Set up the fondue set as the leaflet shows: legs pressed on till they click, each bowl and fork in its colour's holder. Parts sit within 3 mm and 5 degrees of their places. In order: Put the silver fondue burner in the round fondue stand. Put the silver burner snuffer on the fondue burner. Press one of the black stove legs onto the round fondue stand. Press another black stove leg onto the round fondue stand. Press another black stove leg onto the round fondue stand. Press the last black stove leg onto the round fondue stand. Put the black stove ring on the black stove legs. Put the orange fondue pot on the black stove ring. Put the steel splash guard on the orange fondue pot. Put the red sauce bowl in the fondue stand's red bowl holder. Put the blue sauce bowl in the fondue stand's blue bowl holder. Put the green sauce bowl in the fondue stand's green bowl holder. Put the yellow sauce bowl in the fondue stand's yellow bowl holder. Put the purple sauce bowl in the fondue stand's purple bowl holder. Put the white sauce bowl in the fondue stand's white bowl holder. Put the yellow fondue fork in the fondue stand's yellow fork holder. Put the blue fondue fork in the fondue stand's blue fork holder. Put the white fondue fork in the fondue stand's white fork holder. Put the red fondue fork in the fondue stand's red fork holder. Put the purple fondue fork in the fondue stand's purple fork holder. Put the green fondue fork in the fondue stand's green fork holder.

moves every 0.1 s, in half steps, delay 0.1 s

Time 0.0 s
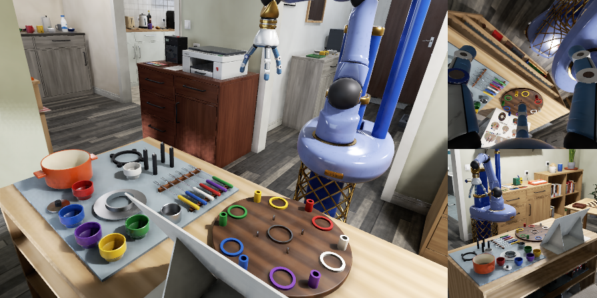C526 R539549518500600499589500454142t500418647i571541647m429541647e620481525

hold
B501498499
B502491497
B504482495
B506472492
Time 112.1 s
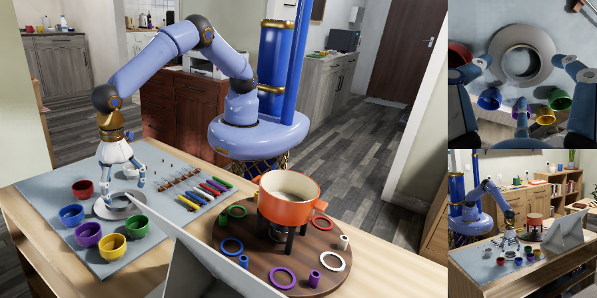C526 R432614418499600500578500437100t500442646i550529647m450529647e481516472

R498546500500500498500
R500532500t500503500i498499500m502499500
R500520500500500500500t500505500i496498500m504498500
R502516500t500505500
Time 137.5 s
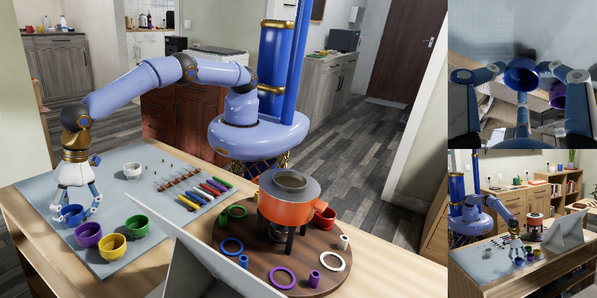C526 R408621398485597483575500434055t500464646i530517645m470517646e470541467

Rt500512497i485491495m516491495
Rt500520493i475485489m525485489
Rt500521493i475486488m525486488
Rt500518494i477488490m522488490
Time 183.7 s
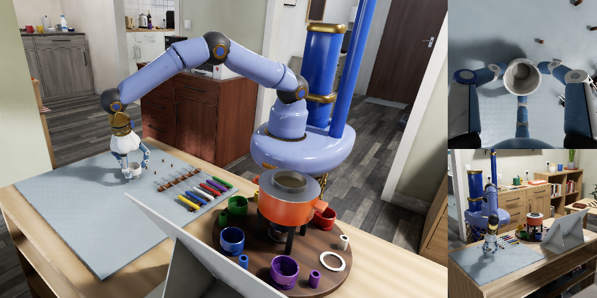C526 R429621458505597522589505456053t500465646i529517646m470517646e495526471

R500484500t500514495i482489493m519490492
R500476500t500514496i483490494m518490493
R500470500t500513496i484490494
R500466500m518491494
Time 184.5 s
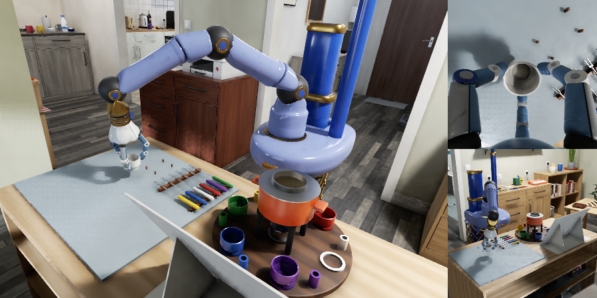C526 R429613458505597522589506456052t500466646i529517646m470517646e496522472

hold
R503474485500496500500
R510450467498492502500
R519440441498488502500
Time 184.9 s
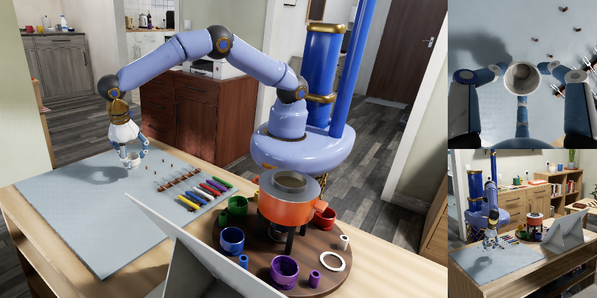C526 R430610456504597522590506457052t500466646i529517646m471517646e497521472

R527446421496484501500
R532454406496482501500
R539460407496480501500
R545466406496480501500
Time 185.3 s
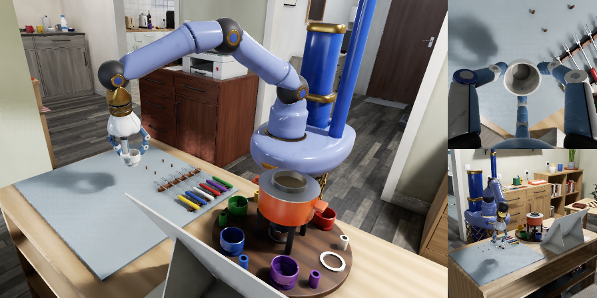C526 R437598437500598519595506470052t500466646i529517646m471517646e504516465

R548470405496480501500
R553474406494478501500
R555476410494478501500
R560478413496480501500
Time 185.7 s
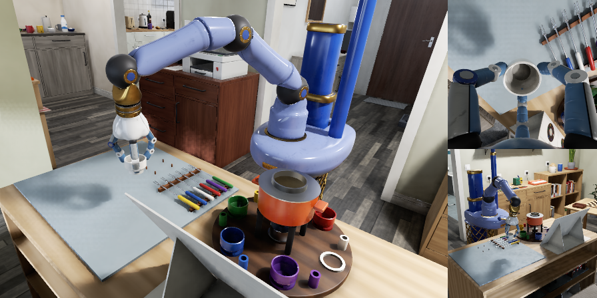C526 R446593420497599516598506483052t500466646i529517646m471517646e508514460

R564482412496480501500
R567484415496478501500
R572484419496478499500
R574486422496478499500
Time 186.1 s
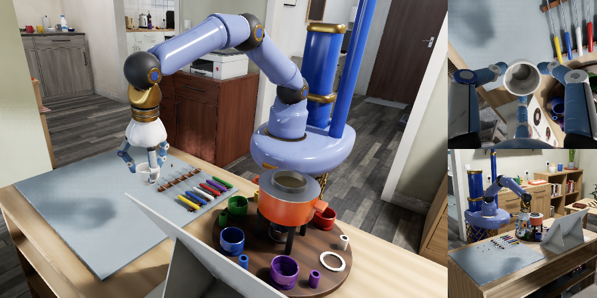C526 R459590402494599513600507498052t500466646i529517646m471517646e515513454

R577488424496478499500
R581488427496480501500
R586488430496480501500e544494473
R587490436496478499500e544494475
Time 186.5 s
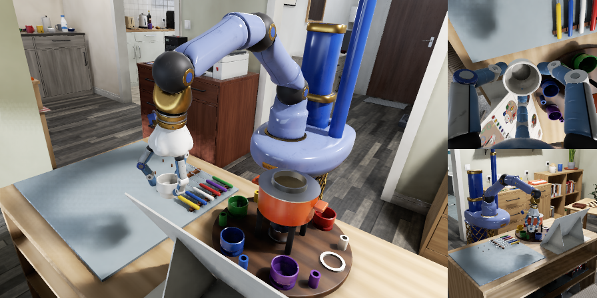C526 R476587386492599510599507513052t500466646i529517646m471517646e522512448

R590492437496478499500e540496478
R592494441496478499500e537496479
R595496446498478498500
R599498452498478498500
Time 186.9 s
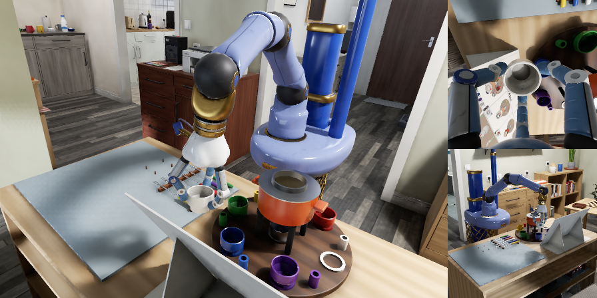C526 R495586373491599506596507528052t500466646i529517646m471517646e531511443

R599498454498478498500
R602500457498478498500
R603502463498480498500
R604504469500480498500
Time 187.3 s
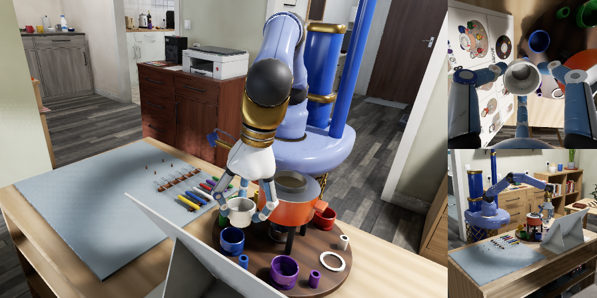C526 R515586364491600503590507543052t500466646i529517646m471517646e539511440

R605504473500478498500
R608508477500478500500
R609510483500478500500
R610514488500478500500
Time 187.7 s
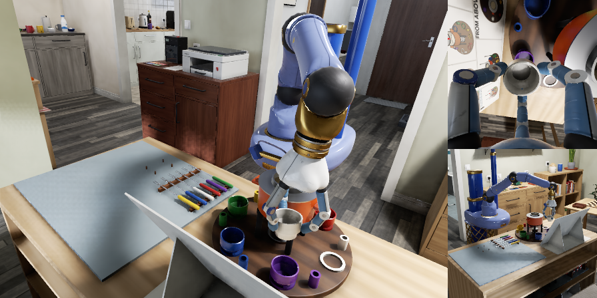C526 R538587358490600502582507556052t500466646i529517646m471517646e548511437

R607518495500478500500
R607522503502478500500
R604526512502478500500
R598538523505480503500
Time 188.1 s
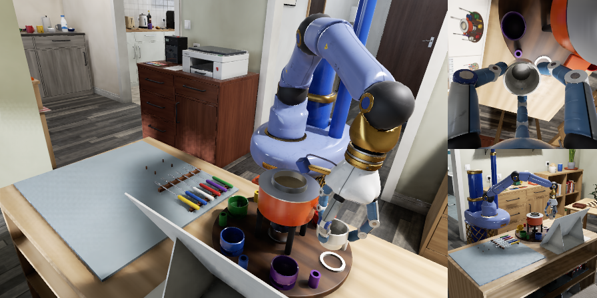C526 R560592357490599501572506569052t500466646i529517646m471517646e557511435

R586548534505482505500
R552562545507488507500t500512496i485491495m517490494
R512570551510496508500
R486566544508502509500
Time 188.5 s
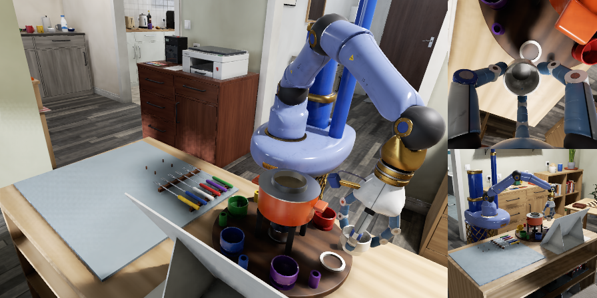C526 R574603365485599504564506576052t500466646i529517646m470517646e564510435

R478554531505504507500
R481536516
R491526506
R498514500
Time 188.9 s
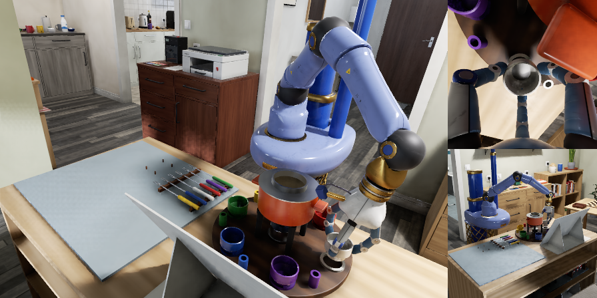C526 R570613370481598508566506575052t500466646i529517646m470516646e565512434

hold
hold
hold
R498506498502500500500
R496514499
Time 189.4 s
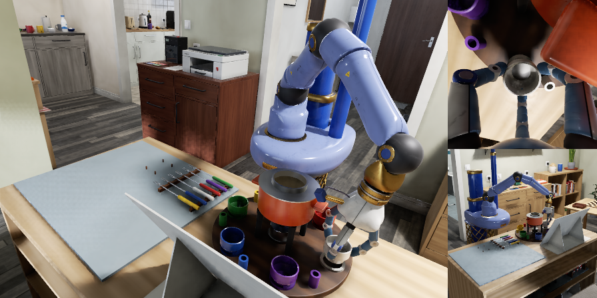C526 R570615370481598508566506575052t500466646i529517646m470516646e565513433

R498518498
R500514498500500502500
R500512500
R500510500
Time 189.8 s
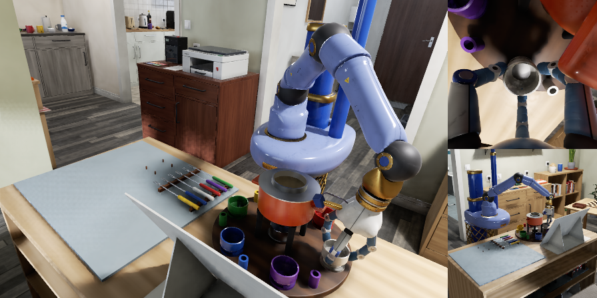C526 R570618370481598509566506575052t500466646i529517646m470516646e565515431

hold
R500502500
Re506498501
hold
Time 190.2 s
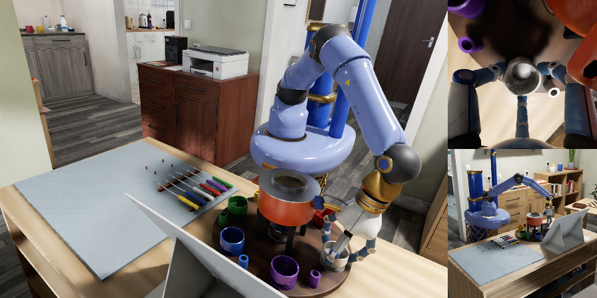C526 R570619370481598509566506575052t500466646i529517646m471516646e565516431

hold
R500500500t500510498i489492497m513493496
R500498500t500503499i496497499m505498499
Rt500499500i501500500m499500500
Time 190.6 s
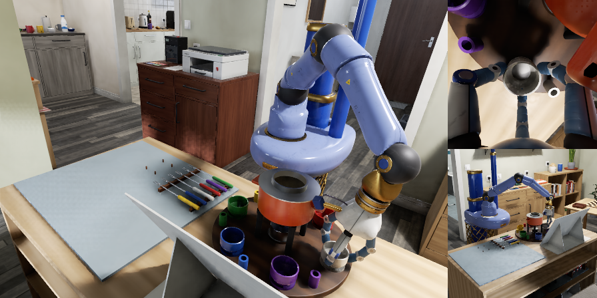C526 R570619370481598509566506575052t500465646i530517646m471517646e566515431

Rt500499500i501501500m499501500
Rt500498500i501501500m498501500
Rt500498500i501501500m498501500
Rt500494500i505503500m494503500
R500494500i506504500m494503500
R500486500m495503500
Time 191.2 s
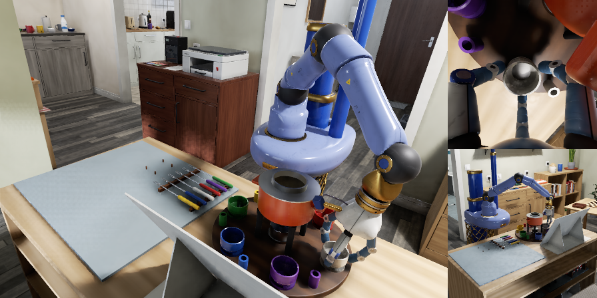C526 R570619370481598509566506575062t500460646i533519646m466519646e566515431

R500476500t500498500
R500470500
R500476500
R500488500
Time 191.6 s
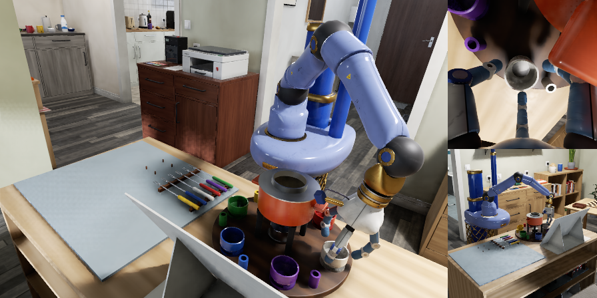C526 R570615370481598509566506575070t500457646i537522646m463521646e565513432

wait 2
Rt500499501i501500501
Rt500493502i506503502m494504502
Rt500483503i517510503m483510503
Rt500471502i526515502m473516502
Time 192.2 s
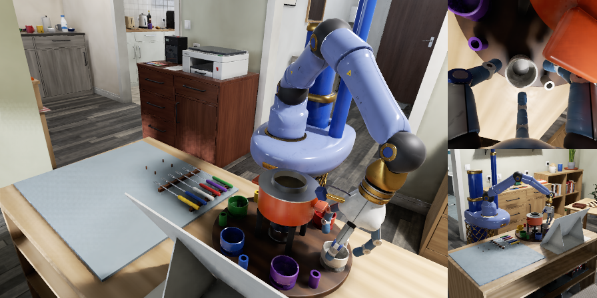C526 R570613370481598509566506575073t500455647i539522647m462522647e565513433

Rt500471499i527516498m473516498
Rt500478497i519511497m481511497
Rt500488497
hold
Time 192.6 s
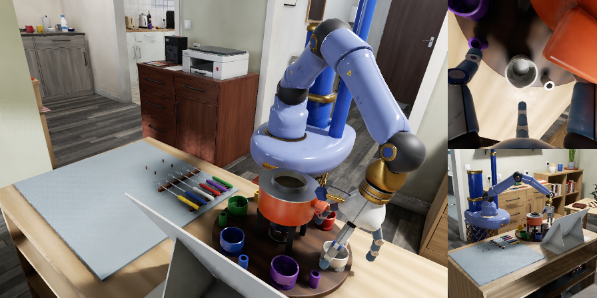C526 R570613370481598509566506575139t500423648i567539648m433539648e565513433

hold
R509472504500498498500t500504500i498499500m502499500
R522442508501494496500t500515500i493496500m507496500
R538420517503488493500t500513500i490494500m510494500
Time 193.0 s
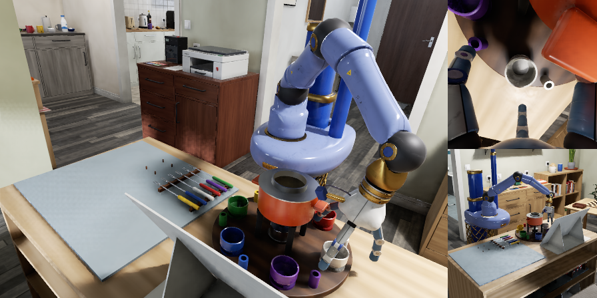C526 R571610370482598509565505576142t500420647i570540647m430540647e565510435

R552416524505482493500t500510500i491495500m510494500
R560416533504478491500t500505500i491495500m509495500
R563418539506476487500t500504500i491495500m509495500
R562420545507476484500t500504500i491495500m510495500
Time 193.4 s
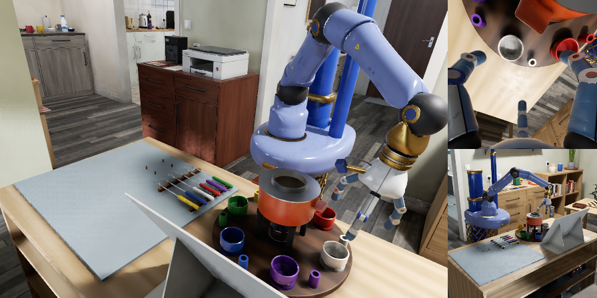C526 R580595375485598509556501583120t500433647i559534647m441534647e566503441

R557422550509474484500t500505500i491495500m509495500
R545426554510472480500t500507500i491495500m509494500
R525432552513474475500t500508500i491495500m510494500
R479452537513486473500t500508500i491494500m510494500
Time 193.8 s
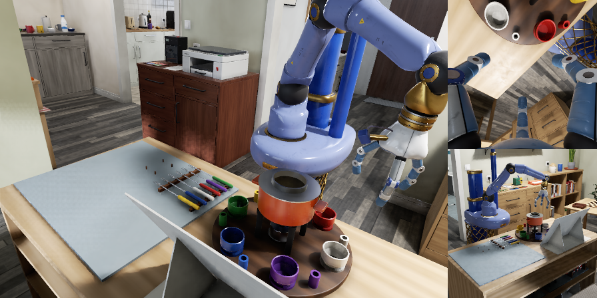C526 R593577387497599513537490592096t500441647i547527647m453527647e564493452

R444474515513496473500t500508500i490494497m510494496
R450490504509500482500t500508500i490494493m510494491
R478498500504500491500t500508500i490494489m510494488
R498500500t500509497i489494488m510494489
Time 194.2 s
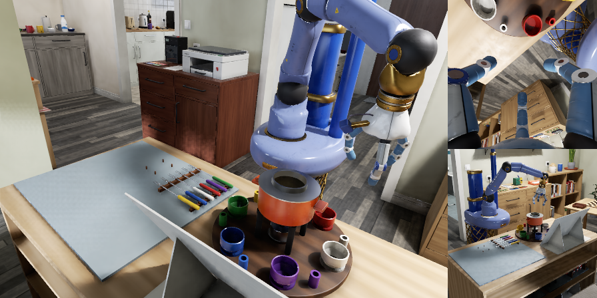C526 R586572390510598519531479593073t500449647i537521644m465520643e557492454

Rt500511492i490494492m510495493
Rt500512489i490495496m510495497
Rt500512489i492496499m505497499
Rt500510493m504497500 B500499500
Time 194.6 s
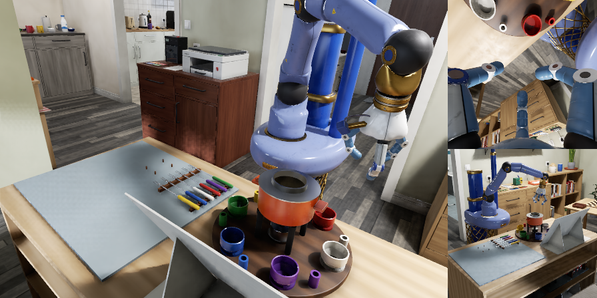C526 R585572390511597520530478593046t500462640i524514633m476514633e557492454

Rt500508496 B500492500
Rt500506499m502499500 B501480500
Rt500505500 B501467500
Rt500502501i500499500 B502456499
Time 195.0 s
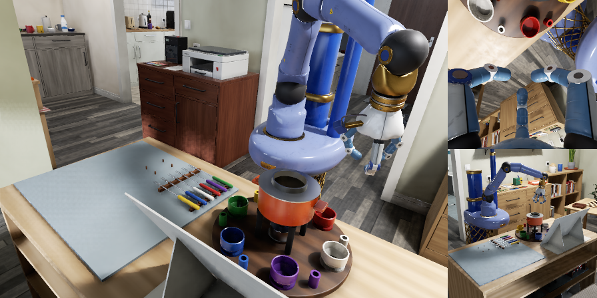C526 R583572392511597520530478593032t500474633i519512633m480511633e554492456

Rt500503500 B502448499
B502441500
B502437500
B503435499
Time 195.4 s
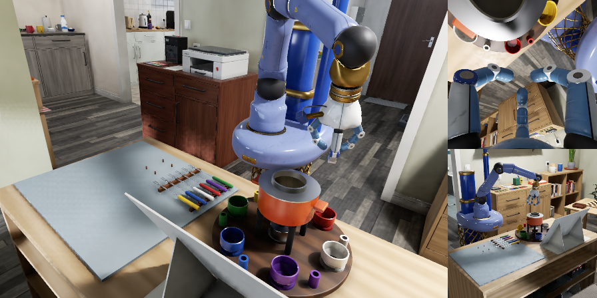C526 R566572405511597520530478593029t500477633i519511633m481511633e537492468

B503436499
B502440500
B502446500
B502455499
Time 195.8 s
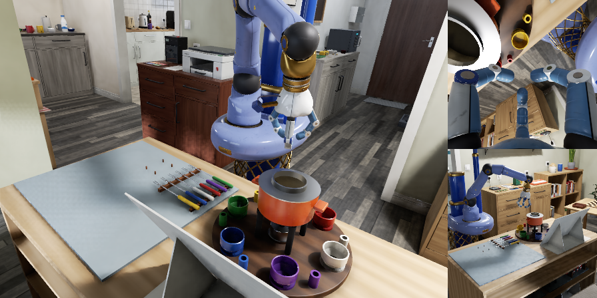C526 R544572420511597520530478593028t500478633i519511633m481511633e516492484

B501465499
B501477500
B500489500
hold
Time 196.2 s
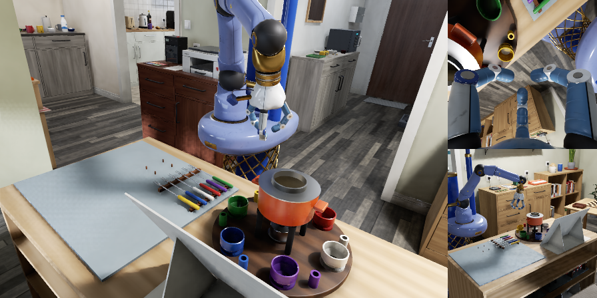C526 R532572429512597519531478593028t500478633i519511633m481511633e504492493

hold
hold
hold
R458512492501508496500
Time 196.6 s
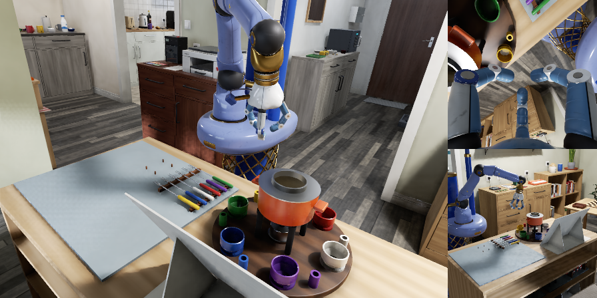C526 R531572430511597520531478593028t500478633i519511633m481511633e503492493

R415528482502516491500
R392540479504520491500
R396544482503520495500
R401548485502518498500
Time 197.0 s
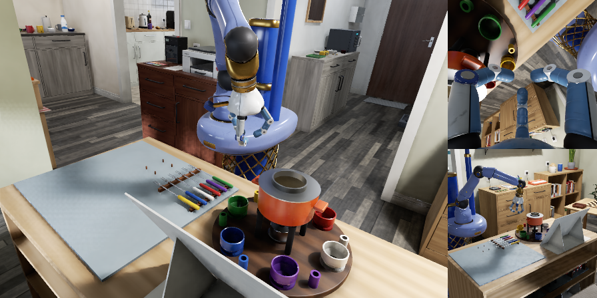C526 R518577427518596520538475589028t500478633i519511633m481511633e496495491

R402552489502518500500
R405558492502520502500
R407562496502518502500
R413568501500516502500
